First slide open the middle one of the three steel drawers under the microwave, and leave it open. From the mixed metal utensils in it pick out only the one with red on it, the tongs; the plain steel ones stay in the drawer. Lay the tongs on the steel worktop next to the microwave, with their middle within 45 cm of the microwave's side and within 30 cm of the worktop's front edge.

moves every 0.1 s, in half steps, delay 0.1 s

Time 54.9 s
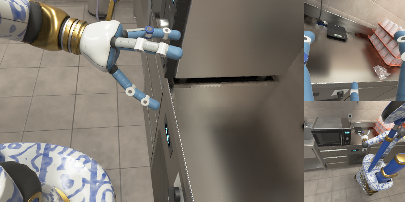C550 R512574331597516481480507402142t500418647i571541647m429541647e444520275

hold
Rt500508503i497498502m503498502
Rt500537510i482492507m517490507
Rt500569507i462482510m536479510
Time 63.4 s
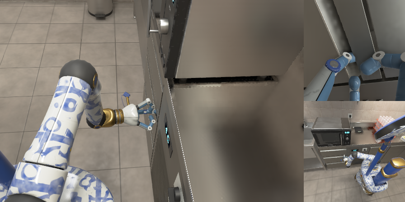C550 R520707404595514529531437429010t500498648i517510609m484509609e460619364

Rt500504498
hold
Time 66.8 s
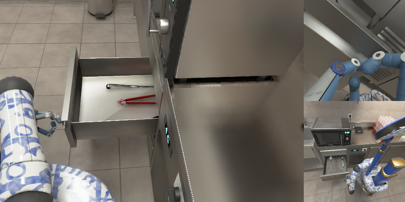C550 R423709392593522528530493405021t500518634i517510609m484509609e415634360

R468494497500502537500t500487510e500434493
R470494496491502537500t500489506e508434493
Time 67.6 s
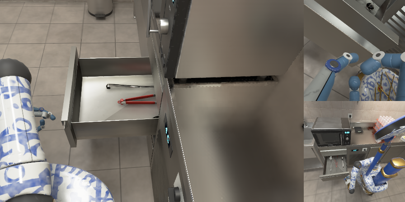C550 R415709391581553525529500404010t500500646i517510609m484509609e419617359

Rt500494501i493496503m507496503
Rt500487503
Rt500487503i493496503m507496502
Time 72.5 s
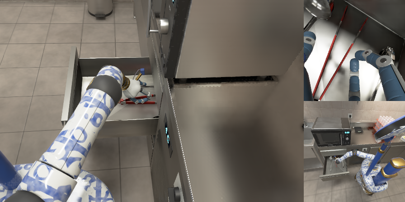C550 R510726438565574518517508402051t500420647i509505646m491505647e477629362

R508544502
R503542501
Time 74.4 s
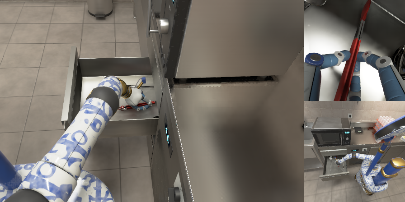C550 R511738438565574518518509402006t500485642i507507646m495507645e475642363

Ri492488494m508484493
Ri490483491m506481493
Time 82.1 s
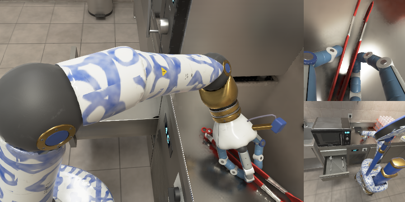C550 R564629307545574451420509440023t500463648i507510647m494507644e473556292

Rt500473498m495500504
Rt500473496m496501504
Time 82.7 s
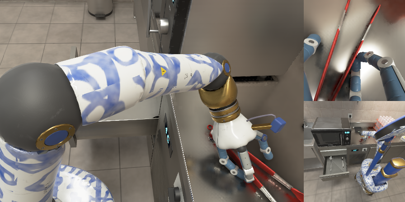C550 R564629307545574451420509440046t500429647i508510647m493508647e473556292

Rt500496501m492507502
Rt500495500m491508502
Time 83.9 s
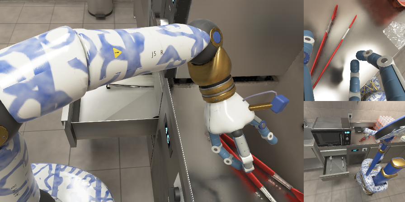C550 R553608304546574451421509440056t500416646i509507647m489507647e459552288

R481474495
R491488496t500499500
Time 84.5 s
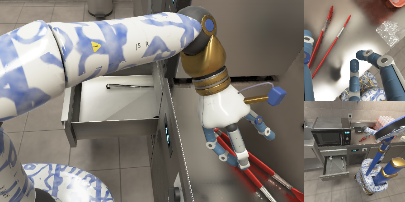C550 R549603303546574451421509440057t500414646i510506647m490506647e454552287

hold
hold
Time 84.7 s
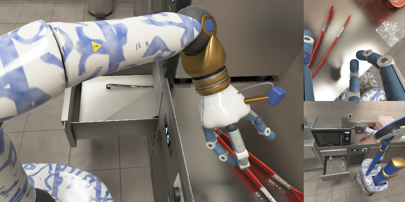C550 R549603303546574451421509440057t500414646i510506647m490506647e454552287

hold
hold
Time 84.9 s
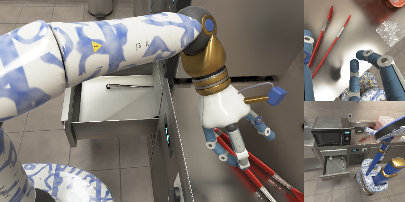C550 R549603303546574451421509440057t500414646i510506647m490506647e454552287

done
